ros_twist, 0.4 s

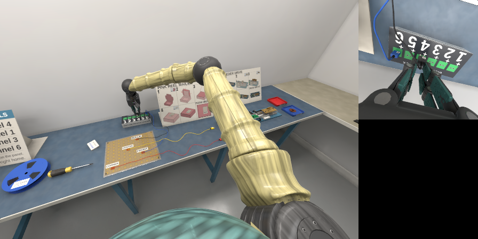R 963 -83 96, 25 -4 -97, 14 99 0, 16. Base. Head -25 41. Camera 127 -37 680, 68 -32 -66, -43 -90 0

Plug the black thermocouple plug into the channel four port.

twist: {linear: {x: 0.030, y: -0.006, z: -0.004}, angular: {x: 0.00, y: 0.00, z: 0.00}}
gripper: {position: 0.007}
cmd_vel: {linear: {x: 0.000, y: 0.000}, angular: {z: 0.000}}
head: {pan: 0.00, tilt: 0.00}
